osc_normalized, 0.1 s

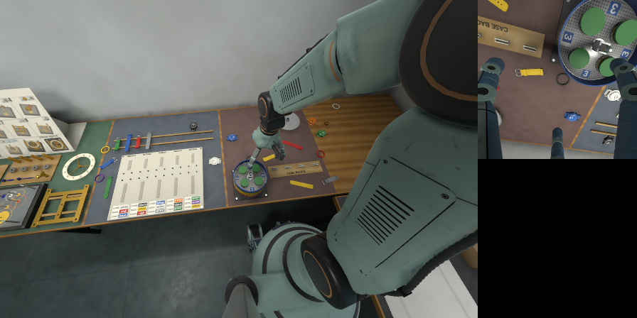R 338 77 957, 0 1 -100, 25 97 1, 142, tips 0 -82 147, 71 41 147, -71 41 146. Base. Head -6 63. Camera 35 203 1510, 45 -5 -89, -11 -99 0

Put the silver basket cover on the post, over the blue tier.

[0.114, -0.090, -0.032, 0.000, 0.000, 0.000, -0.99, 0.000, 0.000, 0.000, 0.000, 0.000, 0.000, 0.000, 0.000, 0.000, 0.000, 0.000, 0.000, 0.000, 0.000]
